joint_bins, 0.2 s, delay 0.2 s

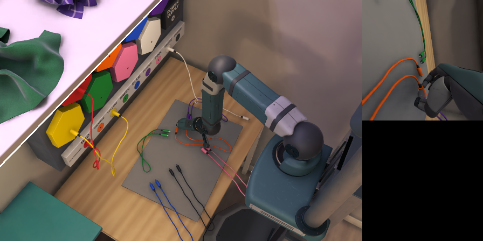R joints 17 79 105 -52 -47, 535 -160 28, 18 -52 -84, 95 32 0, 2, tips 18 34 106, 18 57 108, 6 44 68. Torso joints 836. Base. Camera 95 681 1493, 27 -48 -83, -86 -51 1

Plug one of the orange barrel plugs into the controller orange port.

122 106 157 125 118 0 128 131 126 129 125 126 128 129 127 128 128 128 128
